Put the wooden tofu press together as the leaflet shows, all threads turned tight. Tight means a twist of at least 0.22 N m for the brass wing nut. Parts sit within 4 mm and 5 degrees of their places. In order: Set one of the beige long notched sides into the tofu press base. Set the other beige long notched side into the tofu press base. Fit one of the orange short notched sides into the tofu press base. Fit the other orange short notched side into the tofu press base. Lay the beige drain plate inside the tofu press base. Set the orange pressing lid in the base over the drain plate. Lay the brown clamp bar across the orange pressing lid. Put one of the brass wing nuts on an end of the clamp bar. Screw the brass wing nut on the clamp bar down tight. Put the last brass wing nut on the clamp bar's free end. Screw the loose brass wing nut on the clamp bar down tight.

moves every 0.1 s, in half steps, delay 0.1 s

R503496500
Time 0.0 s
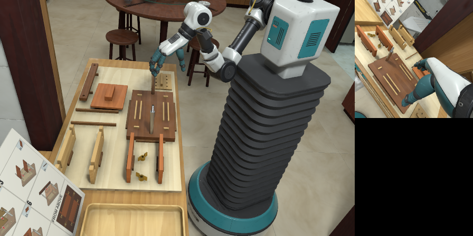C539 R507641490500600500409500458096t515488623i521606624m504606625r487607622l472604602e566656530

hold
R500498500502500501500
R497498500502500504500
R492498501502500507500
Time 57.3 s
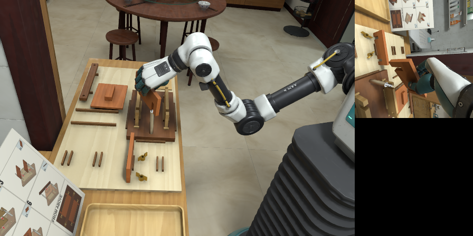C539 R491636448466583544424503435009t515534625i521558626m504557625r487554622l472554609e576652449

R512498526501458498500
R513498527500456497500
R513498527498458499500
R512498529498458499500
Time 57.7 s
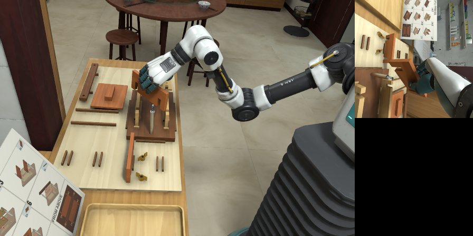C539 R492637453455583534446505416009t515534625i521558626m504557625r487554622l472554609e578651470

R511498528500458500500
R511498528501458498500
R511500528500456497500
R511498528500456497500
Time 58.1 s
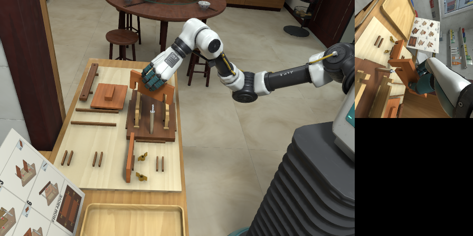C539 R494637458448583521472506404009t515534625i521558626m504557625r487554622l472554609e582644489

R511498528500458497500
R511504528500458500500
R509516526500462500500
R507532522501468498500
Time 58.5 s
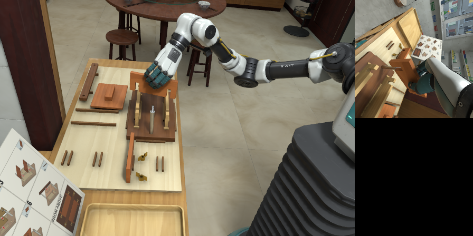C539 R496639463445583505501507400009t515534625i521558626m504557625r487554622l472554609e585636499

R505550512500478497500
R503562505
R503564503500496500500
R504556498
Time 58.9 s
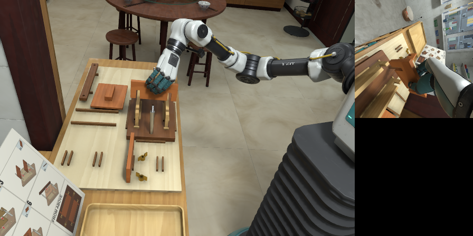C539 R496647466446584498513506401009t515534625i521558626m504557625r487554622l472554609e587637500

R504532498
hold
hold
hold
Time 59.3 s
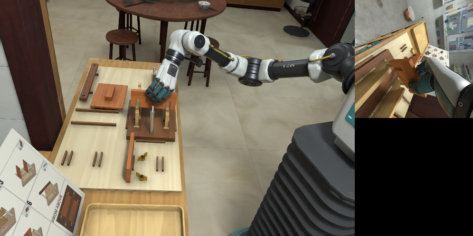C539 R496656466446584498514507401009t515534625i521558626m504557625r487554622l472554609e589640500

hold
hold
R501496498
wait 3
R498502496501500498500
R497510495504500495500
R498516493
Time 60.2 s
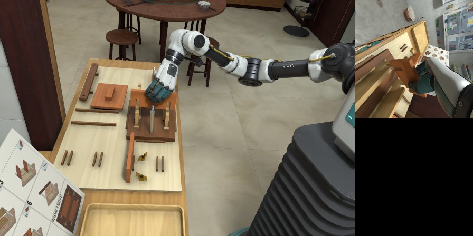C539 R496656466446584498514507401009t515534625i521558626m504557625r487554622l472554609e589640500

R501518496
R503530500
R504544501
R504542498
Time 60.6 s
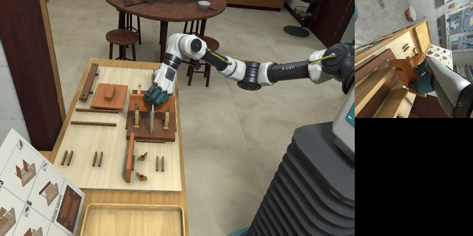C539 R495662466448585499514508401009t515534625i521558626m504557625r487554622l472554609e589644497

R503526497
R501514498
R501512498
hold
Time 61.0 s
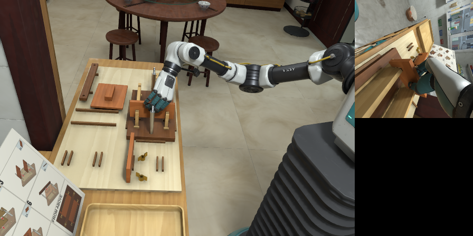C539 R495668466447585499514508401008t515534625i521558626m504556625r487554622l472554609e590645496

hold
hold
hold
R501516496
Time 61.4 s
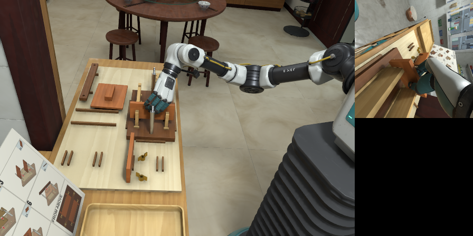C539 R496669466447585499514508401008t515534625i521558626m504556625r487554622l472554609e590646496

R501534496
R501538496
R501528496
R501512496
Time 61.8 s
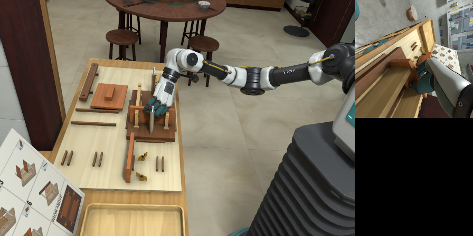C539 R495674466447585499514507401008t515534625i521558626m504556625r487553622l472554609e591647495

R501504496
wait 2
Rt499504499i500498499
Rt501500500i500501500m500499500r500499500
Rt500498500i500502500m500502500r500502500l500502500
Rt500496500i500504500m500505500r500505500l500505500
Rt500494500i500507500m500508500r499515501l500511500
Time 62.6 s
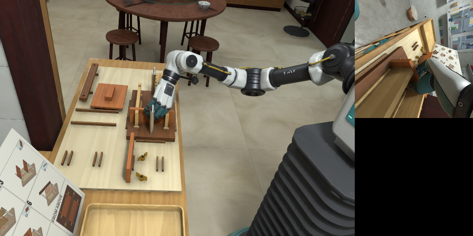C539 R495676466447585499514507401010t515533625i521559626m504556625r487553622l472554609e591648495

Rt500496500i500505500m500509501r499515501
Rt500499500m500509501r500513500l500507500
Rr501510499l500504500
Rm500504500r501509499
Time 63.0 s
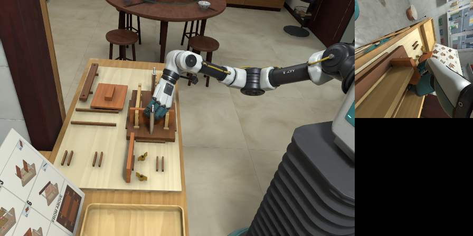C539 R495676467447585499514507401022t515528625i521565626m504565625r487562621l472565610e591648495

Ri500499499r501510500
R506482484
R506458484r501511501
R504422483t500494499i500505499m500508500r501517501l500506500
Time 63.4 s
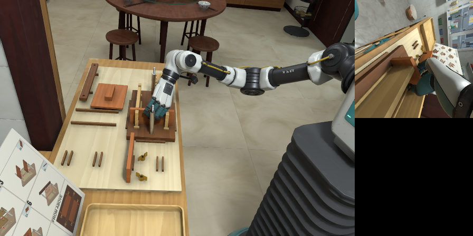C539 R495676467448586499513507401023t515529625i521566625m504567625r488562620l472567610e591647496

R504390480503500503500i500506499m500509500r501519501
R503382471503508503500r500519500
R497394461500520503500t500498500i500502501m499506501r500513500
R489426454500532503500r498503500
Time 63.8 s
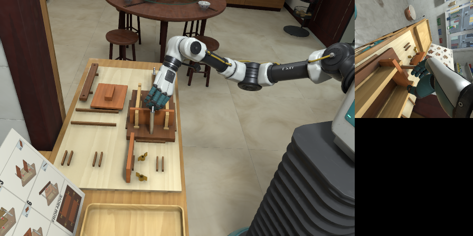C539 R496657465448585502510508401032t515523624i521571625m506569624r489580621l472573610e587643496

R482462450499538502500r498492501
R484494454499540502500i500499500m500497500r499490501
R485506456499542502500m500495500
R490506457500542503500m500495500r500496500
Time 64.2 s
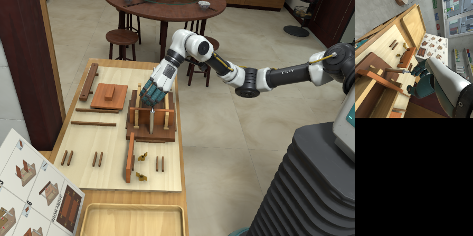C539 R492651456448585514485507401035t515523624i521570626m504574626r488574622l472573610e584649484

R489506454500542503500m500497500
R489506454500540503500
R488508453500540503500
R489508454500540503500
